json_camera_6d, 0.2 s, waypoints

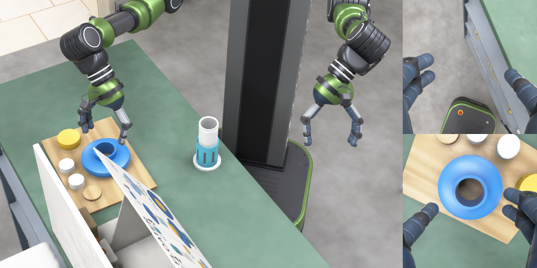R -236 -4 1587, -11 81 58, -89 -34 30, 79, tips 0 -48 145, 12 49 147, -12 48 147. L 298 12 1498, 0 95 31, -100 2 -6, 86, tips 0 52 145, 12 -51 147, -12 -51 147. Base. Camera 2145, 3 -70 -72
{"right": {"position": [-0.236, -0.004, 1.587], "rotation": [-0.445, 0.480, -0.756, -0.888, -0.344, 0.305], "gripper": 0.079, "thumb": [0.000, -0.048, 0.145], "index": [0.012, 0.049, 0.147], "middle": [-0.012, 0.048, 0.147]}, "left": {"position": [0.298, 0.012, 1.498], "rotation": [0.062, 0.306, -0.950, -0.998, 0.022, -0.058], "gripper": 0.086, "thumb": [0.000, 0.052, 0.145], "index": [0.012, -0.051, 0.147], "middle": [-0.012, -0.051, 0.147]}, "base": [0.000, 0.000, 0.000]}

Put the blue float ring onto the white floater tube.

{"right": {"position": [-0.239, 0.022, 1.602], "rotation": [-0.458, 0.606, -0.650, -0.888, -0.343, 0.306], "gripper": 0.070, "thumb": [0.000, -0.042, 0.145], "index": [0.012, 0.044, 0.147], "middle": [-0.012, 0.043, 0.147]}, "left": {"position": [0.298, 0.013, 1.498], "rotation": [0.062, 0.307, -0.950, -0.998, 0.022, -0.058], "gripper": 0.086, "thumb": [0.000, 0.053, 0.145], "index": [0.012, -0.051, 0.147], "middle": [-0.012, -0.051, 0.147]}, "base": [0.000, 0.000, 0.000]}
